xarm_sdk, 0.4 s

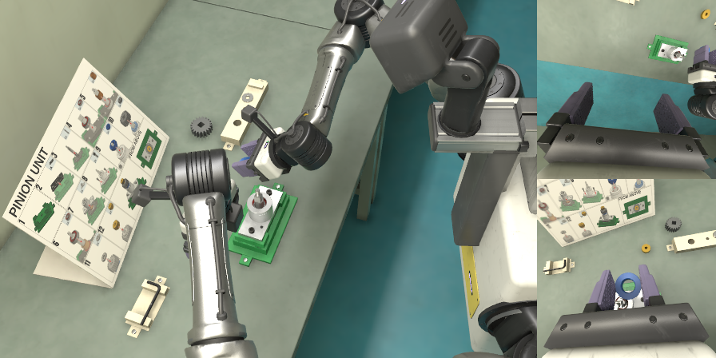R 482 -276 196, 74 -24 -62, -31 -95 0, 38. L 492 6 399, 4 -8 -100, -29 -96 6, 94. Base. Camera 319 497 1285, 9 -55 -83, -100 -6 -6
right.set_servo_cartesian([482.3, -275.8, 196.4, -179.8, -51.5, -18.2])
right.set_gripper_position(343)
left.set_servo_cartesian([491.5, 6.1, 398.8, 176.5, -3.5, -16.5])
left.set_gripper_position(850)
base.move(0.0, 0.0, 0.0)

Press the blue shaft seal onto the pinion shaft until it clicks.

right.set_servo_cartesian([463.0, -237.0, 189.7, -179.3, -51.2, -13.9])
right.set_gripper_position(0)
left.set_servo_cartesian([491.6, 6.2, 398.8, 176.5, -3.6, -16.5])
